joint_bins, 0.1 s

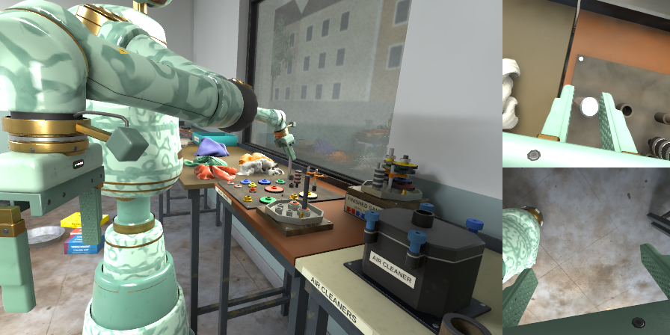R joints 70 14 97 117 67 123 6, 141 -580 166, 0 0 -100, 0 -100 0, 110. L joints 58 55 -65 75 70 -69 -114, 586 462 111, 46 18 -87, 37 -93 0, 27. Torso joints 442. Base. Camera 322 -858 338, 5 98 -21, 100 -4 6

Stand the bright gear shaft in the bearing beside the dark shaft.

128 128 128 128 128 128 128 255 128 128 128 128 128 128 128 0 128 128 128 128
